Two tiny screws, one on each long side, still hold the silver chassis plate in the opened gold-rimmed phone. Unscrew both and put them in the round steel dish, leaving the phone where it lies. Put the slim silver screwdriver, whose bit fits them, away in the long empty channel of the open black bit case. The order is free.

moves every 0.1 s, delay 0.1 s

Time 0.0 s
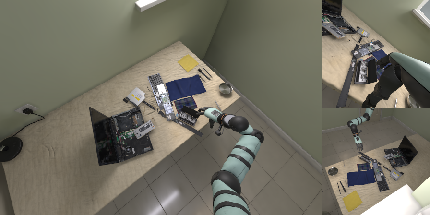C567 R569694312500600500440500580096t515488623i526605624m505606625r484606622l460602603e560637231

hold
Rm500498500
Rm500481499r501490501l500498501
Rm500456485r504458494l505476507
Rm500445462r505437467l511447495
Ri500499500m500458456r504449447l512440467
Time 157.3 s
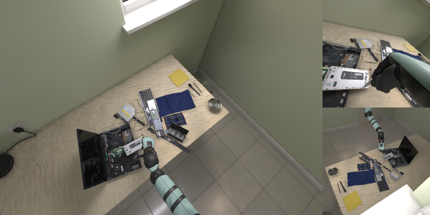C567 R470724274474596496498504600000t515538624i521553625m505551624r488543555l472540551e535644190

R500497500
R500497500
R500497500
R501497500
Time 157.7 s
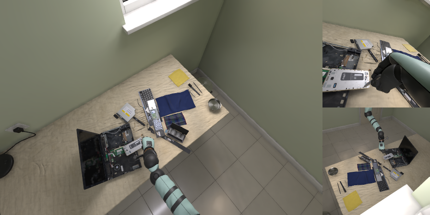C567 R470723274474596496498504600000t515538624i521554625m505551624r488543555l472540551e535644190

R501496500
R500496500
R500497500
R500497500
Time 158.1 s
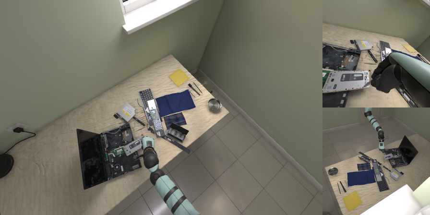C567 R470721274474596496498504600000t515538624i521554625m505551624r488543555l472540551e536644189

R500497500499501500500
R499497501498508499500
R499498501496517498500
R498499501493526497500t500510496i499491496
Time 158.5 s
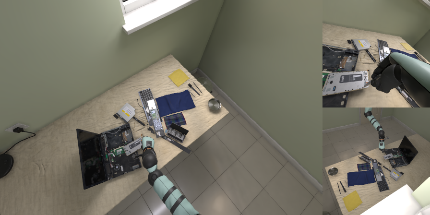C567 R470720274474597496507506600000t515538624i521554625m505551624r488543555l472540551e536644190

R498500501492532496500t501513496i499489496m500497499
R497499500493529496500t501515494i499488495m500496498
R498500499494523496500
R500502499496513497500t501514495
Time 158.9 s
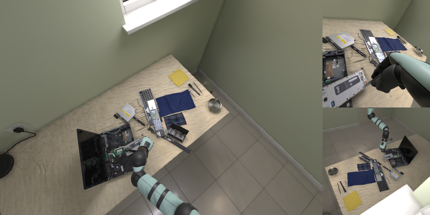C567 R470720274477597496547515587000t515539624i521554625m505551624r488543555l472540551e524644199

R499502500
R501503500499501499500t501512496i499490496m500497499
Rt501509497i499492496m500498499
Ri499492497
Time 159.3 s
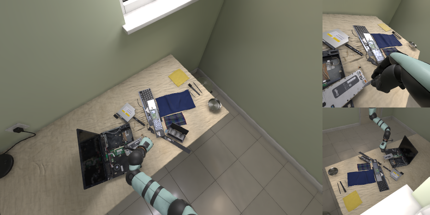C567 R469721275478597495554516583000t515538624i521553625m505551624r488543555l472540551e519643202

hold
hold
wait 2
R501499500
hold
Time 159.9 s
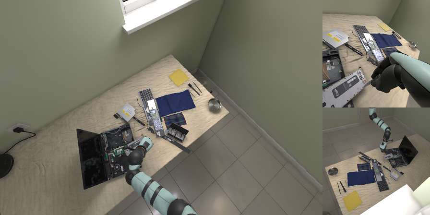C567 R469721275478598495554516583000t515538624i521554625m505551624r488543555l472540551e518643202

hold
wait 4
R500501500
R501502500
R501502500
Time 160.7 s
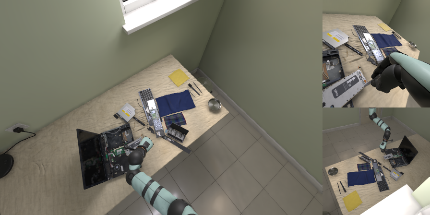C567 R470721274478598495554516583000t515538624i521554625m505551624r488543555l472540551e519643202

R500502500
R500502500
R500503500
R500504500
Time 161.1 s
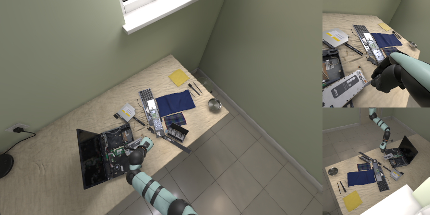C567 R470722275478598495554516583000t515538624i521554625m505551624r488543555l472540551e519643202

R500504500
R500503500
R500503500
R500503501
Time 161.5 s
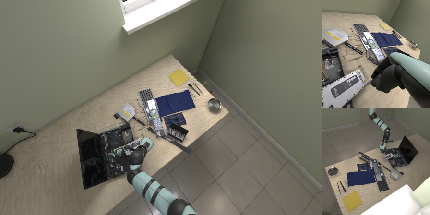C567 R470723274478598495554516583000t515538624i521554625m505551624r488543555l472540551e519643202

R500503501
hold
hold
hold
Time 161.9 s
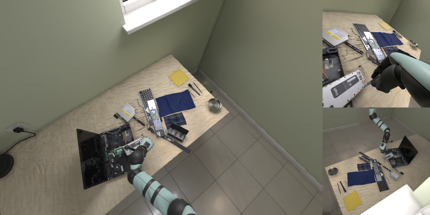C567 R470724275478598495554516583000t515538624i521554625m505551624r488543555l472540551e518643203

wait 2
R500499500
R500497500
R500496499
R500496500
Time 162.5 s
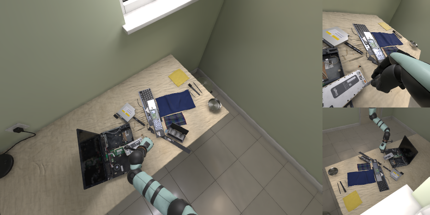C567 R470724275478598495554516583000t515538624i521554625m505551624r488543555l472540551e518643203

R500496500
R500496500
R500497500
R500497500
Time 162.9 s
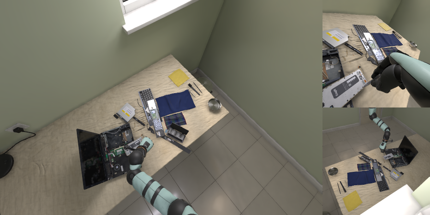C567 R470722275478598495554516583000t515538624i521554625m505551624r488543555l472540551e519643202

R500496500
R500496500
hold
R500499501
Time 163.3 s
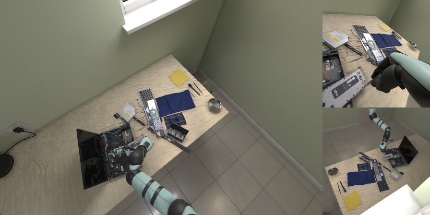C567 R470720275478598495554516583000t515538624i521554625m505551624r488543555l472540551e519643202

R500500501
R500501500
hold
R500501500
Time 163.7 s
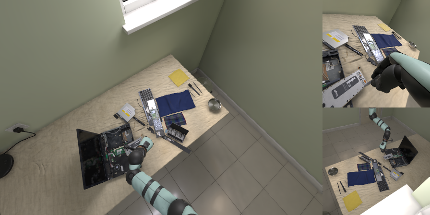C567 R470720275478598495554516583000t515538624i521554625m505551624r488543555l472540551e519643202

hold
hold
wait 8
R500501501
R500502501
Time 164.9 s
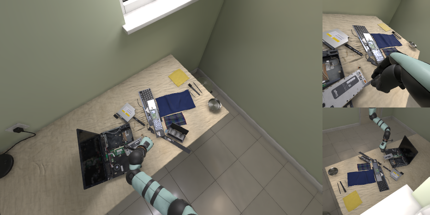C567 R470721275478598495554516583000t515538624i521554625m505551624r488543555l472540551e519643202

hold
R500501500
R500502500
R500503500
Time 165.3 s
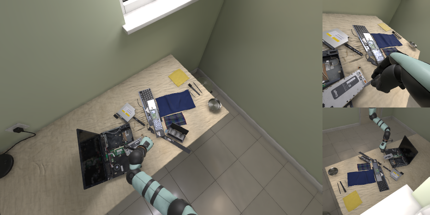C567 R470721275478598495554516583000t515538624i521554625m505551624r488543555l472540551e518643203

R500504500
R500504500
R500504500
R500503500
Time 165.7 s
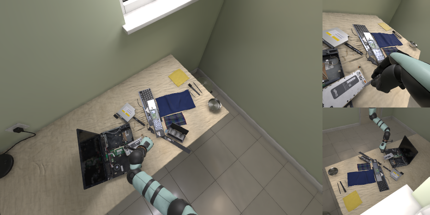C567 R470723275478598495554516583000t515538624i521554625m505551624r488543555l472540551e518643203

R500503500
R500503500
hold
Rt501510497i499490496
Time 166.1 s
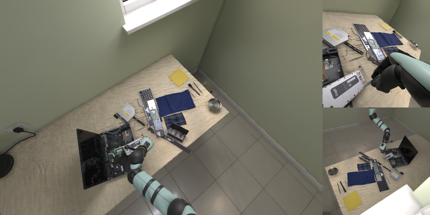C567 R470724275478598495554516583000t515538624i521554625m505551624r488543555l472540551e518643203

Rt502512496i499489495
Rt502514495i499488495m500497499
Rt502515495m500496499
hold
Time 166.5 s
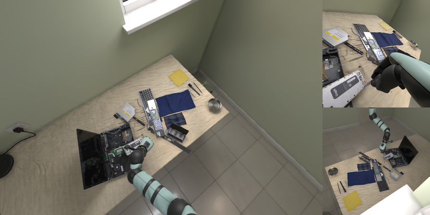C567 R470724275478598495554516583000t515538624i521553625m505551624r488543555l472540551e518643203

hold
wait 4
R500502499
R500503499
R499503499
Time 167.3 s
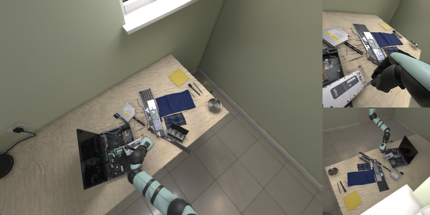C567 R470724275478598495554516583000t515539624i521554625m505551624r488543555l472540551e518643203

R499503499500499500500
R500503499501495501500
R501503498502491501500
R501503498503487502500
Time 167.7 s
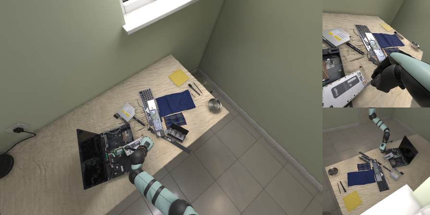C567 R470724275478597495551516584000t515539624i521554625m505551624r488543555l472540551e520643202

R500503498504483503500
R502503498505481503500
R500503498505481503500
R500503498505481503500
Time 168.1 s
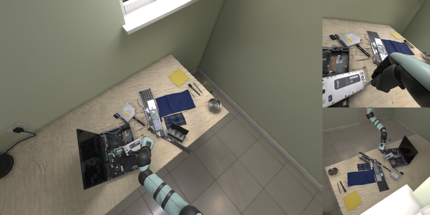C567 R470724275476597496530512595000t515539624i521554625m505551624r488543555l472540551e528644197

R500503498505481502500
R500503497504484502500
R499502498503488502500
R500503498
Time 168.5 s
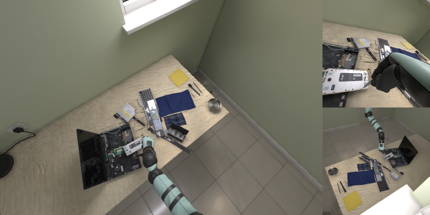C567 R470724275474596496501505600000t515539624i521554625m505551624r488543555l472540551e534644192

hold
R499503498500499500500t500514494
R500503498
hold
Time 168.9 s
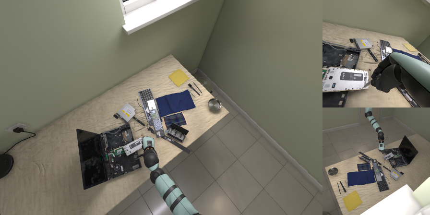C567 R470724275474596496498504600000t515539624i521554625m505551624r488543555l472540551e535644191

hold
hold
R500503498501494501500
R500503498503487502500
